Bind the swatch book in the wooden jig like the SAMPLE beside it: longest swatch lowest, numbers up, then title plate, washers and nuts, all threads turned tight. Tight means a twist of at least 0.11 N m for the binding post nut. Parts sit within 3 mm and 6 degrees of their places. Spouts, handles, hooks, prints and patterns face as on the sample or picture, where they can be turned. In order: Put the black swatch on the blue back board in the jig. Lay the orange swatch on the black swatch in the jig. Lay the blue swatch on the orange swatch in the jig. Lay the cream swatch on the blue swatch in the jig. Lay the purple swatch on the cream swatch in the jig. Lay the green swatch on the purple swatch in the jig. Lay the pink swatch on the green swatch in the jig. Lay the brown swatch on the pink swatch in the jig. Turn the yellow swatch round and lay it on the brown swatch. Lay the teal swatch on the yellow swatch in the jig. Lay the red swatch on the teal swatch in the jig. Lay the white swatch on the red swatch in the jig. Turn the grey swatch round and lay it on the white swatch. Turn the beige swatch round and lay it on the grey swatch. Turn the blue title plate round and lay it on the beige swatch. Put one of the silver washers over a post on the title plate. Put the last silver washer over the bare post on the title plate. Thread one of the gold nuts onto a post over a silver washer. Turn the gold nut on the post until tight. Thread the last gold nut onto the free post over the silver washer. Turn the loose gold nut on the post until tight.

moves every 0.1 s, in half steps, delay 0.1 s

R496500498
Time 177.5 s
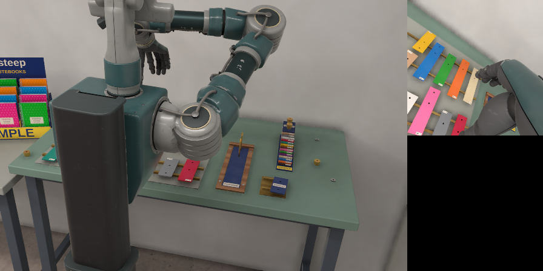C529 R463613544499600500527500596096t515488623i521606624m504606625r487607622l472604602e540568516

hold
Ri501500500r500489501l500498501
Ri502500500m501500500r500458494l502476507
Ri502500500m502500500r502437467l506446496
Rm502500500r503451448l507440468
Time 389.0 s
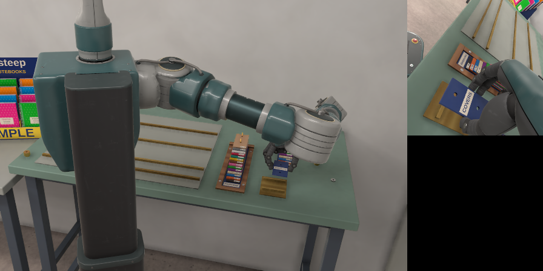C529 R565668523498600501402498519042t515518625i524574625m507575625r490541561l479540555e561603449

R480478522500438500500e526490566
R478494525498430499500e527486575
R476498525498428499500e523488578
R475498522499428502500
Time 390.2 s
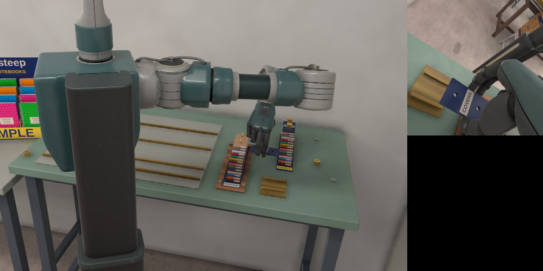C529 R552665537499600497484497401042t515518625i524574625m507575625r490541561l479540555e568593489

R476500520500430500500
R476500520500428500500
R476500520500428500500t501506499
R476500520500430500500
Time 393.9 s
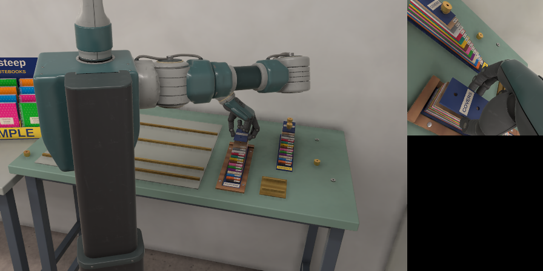C529 R540673571501600496598498479041t515518624i524574625m507575625r490541561l479540555e561596517

R499502497
R499504497
R499504497
R497502497
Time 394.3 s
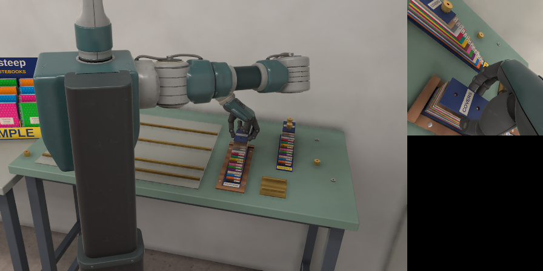C529 R540673571501600496598498479041t515518624i524574625m507575625r490541561l479540555e561596517

hold
R499500497
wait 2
R499502497
R497504497
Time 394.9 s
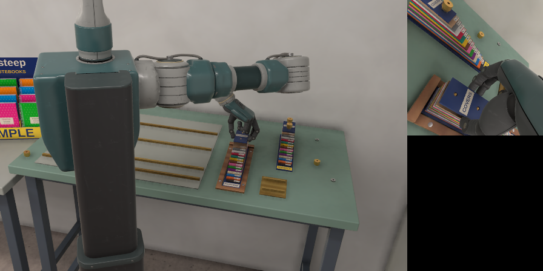C529 R540674571501600496598498479041t515518624i524574625m507575625r490541561l479540555e561596517

R497508497
R498508499
R498506499
R496504498t501504500i500498500
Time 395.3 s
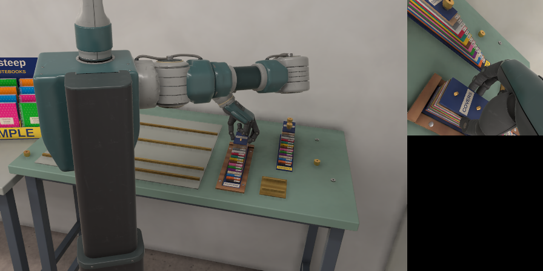C529 R540676571501600496598498478041t515518624i524574625m507575625r490541561l479540555e561597518

R497502497t500501500i500499500m500499500
Rt500499500i500501500m500501500
R499498497t500499500i500501500m500502500
Rt500498500i500502500m500502500
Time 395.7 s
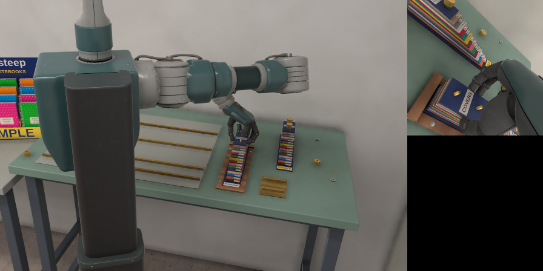C529 R540676571501600496598498478044t515517625i524575625m507576625r490541561l479540555e561597518

Rt500498500i500503500m500503500
Rt500497500i500504500m500503500r500500501
Rr500500502l500500502
hold
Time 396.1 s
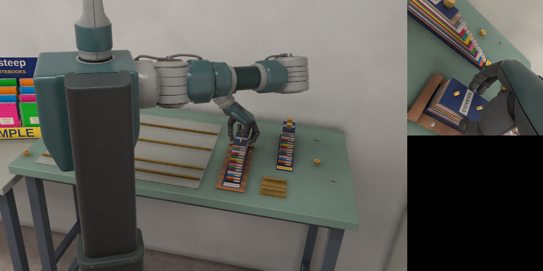C529 R540676571501600496598498479050t515514625i524579625m507579625r490541561l479540555e561597518

Rm500501500r500500502
Rr500500502l500500502
Rr500500502
Rr500500502
Rl501499501
hold
R499498497
R499488497
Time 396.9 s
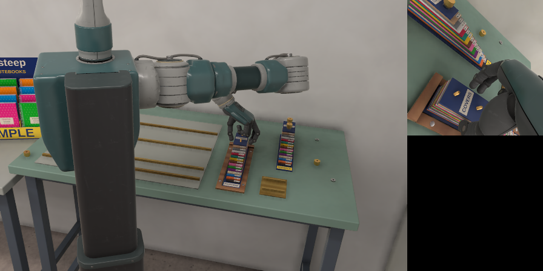C529 R540676571501600496598498479051t515513625i524580625m507580625r490540566l479539559e561597518

R499474497
R497458497
R499450497
R499456497
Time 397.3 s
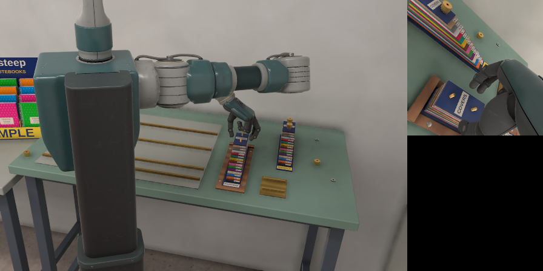C529 R540670571501600496598498478052t515513625i524580625m507580625r490540566l479539559e562595515

R499468497
R499482497
hold
hold
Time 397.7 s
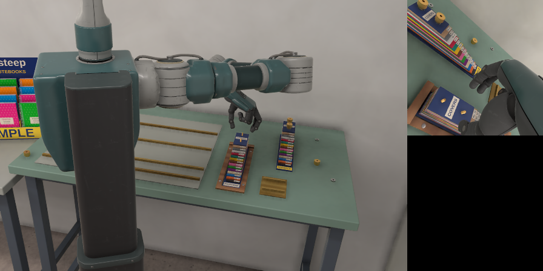C529 R540664571501600496598498478052t515513625i524580625m507580625r490540566l479539559e562595514

hold
Rt499499500i499502500m500499500
Rt500494501i498508501m499490497
Rt500485501i495517501m498471479
Rt500479499i494518500m499466460
Rt500482497i494516497m501479461
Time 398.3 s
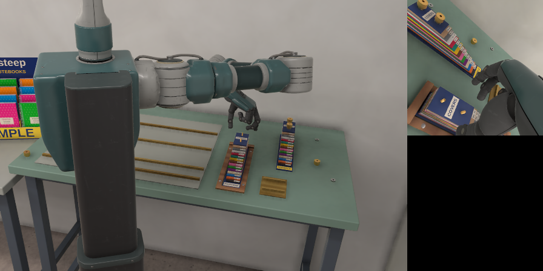C529 R540664571501600496598498478063t515495625i518600626m505546593r490540566l479539559e562595514

Rm501492476
Rt500495499m501499489
Rm500499494
Rm500500496
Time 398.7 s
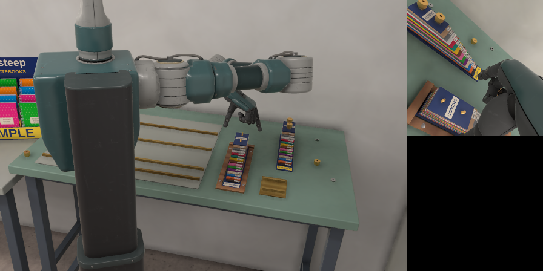C529 R540664571501600496598498478072t515488623i516606624m506544576r490540566l479539559e562595514

hold
R507498494t500511502i499495502
R521500487t500516501i499489501
R543504475t500515498i499489501
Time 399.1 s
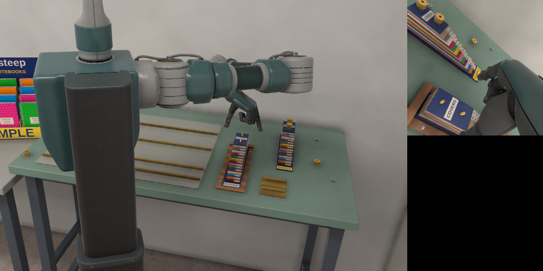C529 R542664570501600496598498478059t515498625i515599625m506543574r490540566l479539559e563594512

R568506464t500510493i500489496
R587506455502500501500t500510487i500488489
R593506451t501510485i501486483e520486413
R595506452503500499500t501510489i501489487e515490415
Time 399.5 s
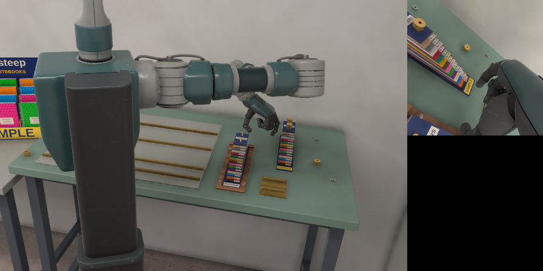C529 R560666561500600496598499478034t516513612i515581614m506543574r490540566l479539559e567592497

R597506452503500499500t501512495i501490494e510492421
R597508452503500499500t501510498i501490499
R595508452504500500500t501503499i501495499
R596508450i500496500
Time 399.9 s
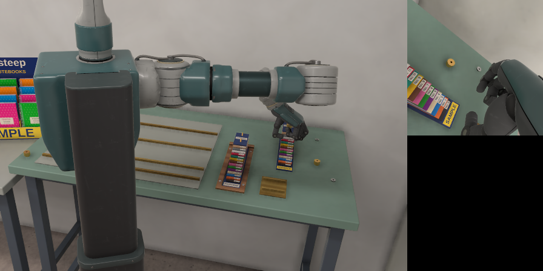C529 R584668550500600498598500479017t517524606i517569608m506543574r490540566l479539559e569589480

R597506452502500501500t500499500
R594514453t500501500i500499500e496494459
R589528456503500499500t499500500i500498499e497500472
R577548463t500502500i501497499m500500498r500500498l500500498e500504496
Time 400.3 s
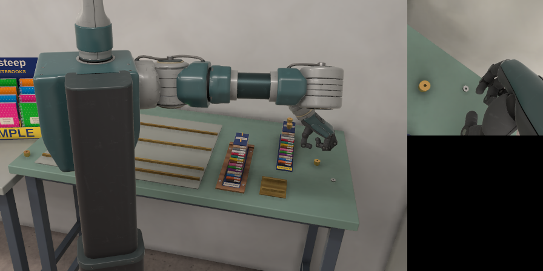C529 R602672541499600499598500479016t517524606i517567608m506543574r490540566l479539559e568587471

R558566473t500501500i500499500m500501500r500500501l500500501e503508519
R538568484t500503500i500499500m500500499r500500499l500500499e504514530
R522554490t500501500i499502500m500500501r500500501l500500501
R509530495
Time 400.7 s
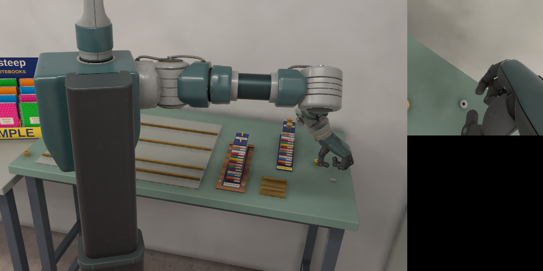C529 R612685537500600500598500479014t517526606i517566607m506544573r490540565l479539559e568589475

R502510496i500501500
hold
hold
hold
hold
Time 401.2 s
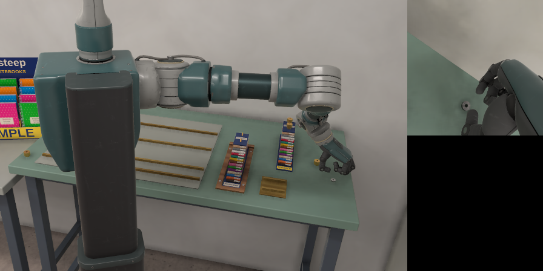C529 R613687537500600500598500479014t517526606i517567607m506543574r490540566l478539560e568589476

hold
R496500500
hold
R496500500
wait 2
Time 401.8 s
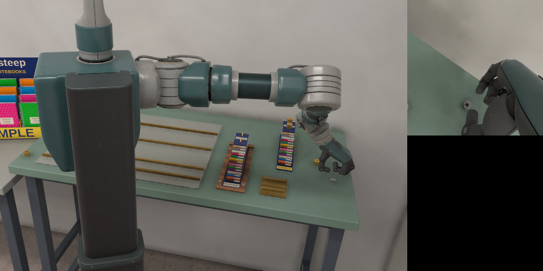C529 R613687537500600500598500479014t517526606i517567607m506543574r490540566l478539560e568589476

R501512498502500501500
R502522494
R502524494
R500520496501498498500
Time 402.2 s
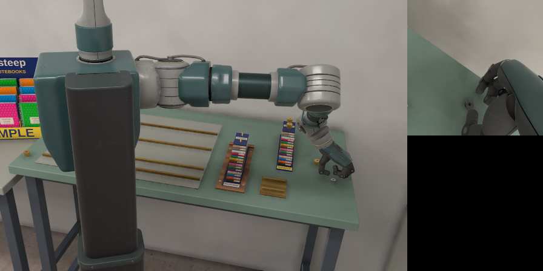C529 R613691536499600500598501479014t517526606i517567607m506543574r490540566l478539560e568590478

R498516499
R497512501500500500500
R497506501
hold
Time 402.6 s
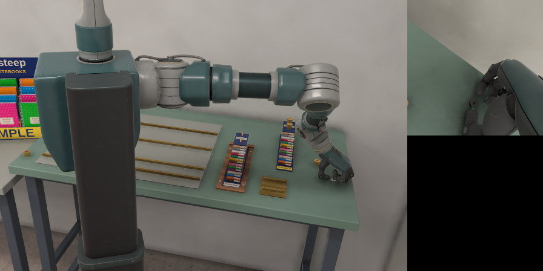C529 R613694536500600500598500480014t517526606i517567607m506543574r490540566l478539560e569590481

hold
Rt501503500i500498500
Rt501505500i501495500
hold
Rt500503500i500495500
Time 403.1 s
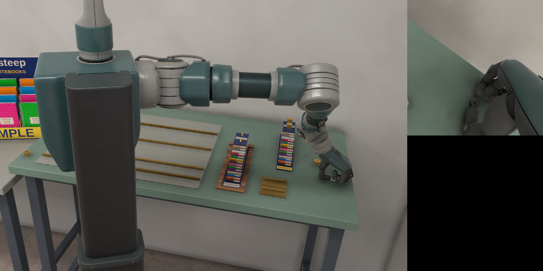C529 R613694536500600500598500480008t518530606i518564608m506543574r490540566l478539560e569590481

Ri500495500
Rt500502500i500495500
Rt500502500i501495500
Rt500503500i501495500
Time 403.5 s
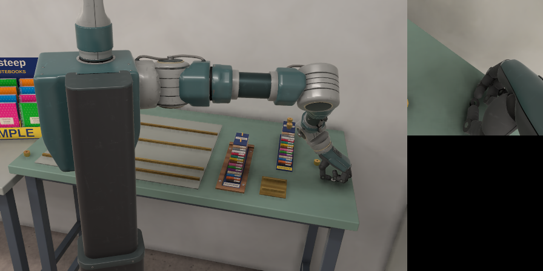C529 R613694536500600500598500480004t518532607i518559608m506543574r490540566l478539560e569590481

Rt500501499i500498499
Rt500503498i500497498m500500497r500500497l501500497
Ri500497497
Rt501504499i501495498m500500497r500500497
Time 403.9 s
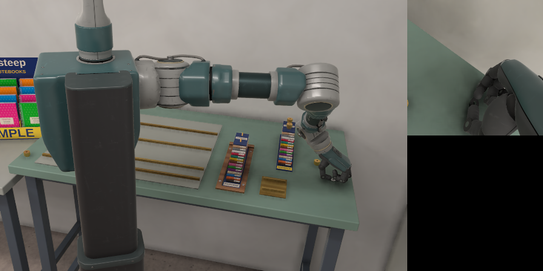C529 R613694536500600500598500480003t517533606i518559608m506544572r490540564l479539557e569590481

Rm500500497r500500497l500500497
Rm500500497
Rt500504498m500500497r500500497l500501498
R498500499
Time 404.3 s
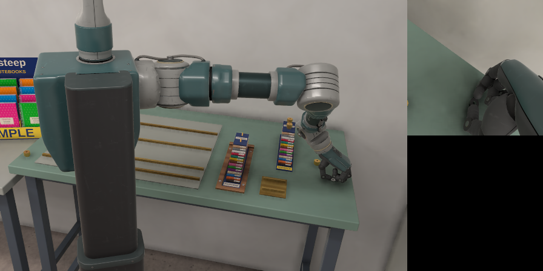C529 R613694536500600500598500480003t518533607i518558608m506544568r490540560l479539554e569590481

R498494499i501495497m500500497r500501498l500501498
R496486498
R496480498
R494474499m500501499r499501499l500501499
